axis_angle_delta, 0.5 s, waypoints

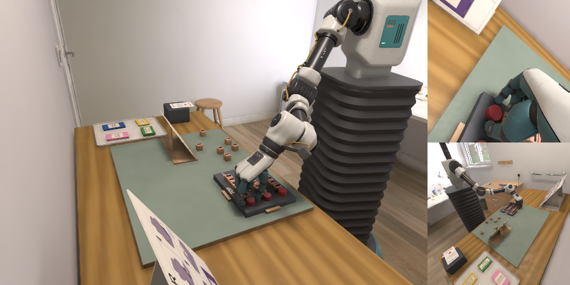R 472 -591 52, 0 0 -100, 34 -94 0, 18, tips 15 23 124, 15 70 125, 6 43 74, -10 40 66, -21 40 59. Base. Camera 1091 -759 534, -89 9 -44, 9 100 2

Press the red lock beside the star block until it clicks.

position: 0.0 0.0 -0.2; rotation: -0.81 -0.57 -0.14 0.1; gripper: 1.4; thumb: 0.0 0.5 0.0; index: 0.0 -0.5 0.0; middle: 0.0 0.0 0.0; ring: 0.0 0.0 0.0; little: 0.0 -0.1 0.1
base: 0.0 0.0 0.0
